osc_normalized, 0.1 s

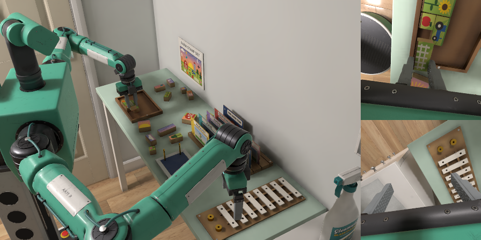R 600 -399 221, 0 0 -100, 0 100 0, 110. L 340 410 80, 1 -1 -100, 95 33 1, 26. Base. Camera 393 -1112 1004, 9 82 -57, 99 -15 -6

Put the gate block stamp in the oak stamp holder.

[0.003, 0.000, -0.002, 0.000, 0.000, 0.000, -1.00, -0.003, 0.007, -0.006, 0.000, 0.000, 0.000, 0.70, 0.000, 0.000, 0.000]
